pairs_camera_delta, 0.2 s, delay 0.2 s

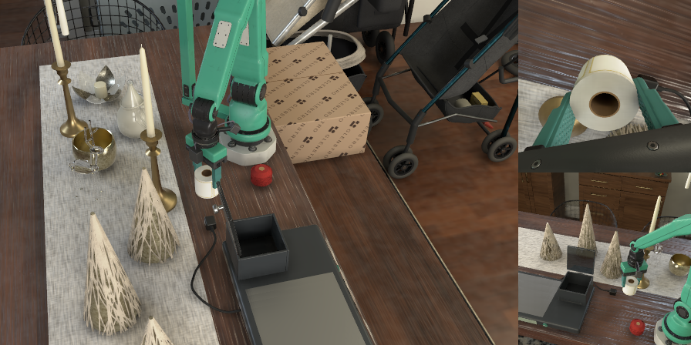R -139 11 1725, -3 75 66, 70 49 -52, 63. Camera 1264, 3 -75 -66

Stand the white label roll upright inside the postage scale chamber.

position x=+43 y=-33 z=-82 rotation rx=+0.0 ry=-1.1 rz=-1.0 grip=-10
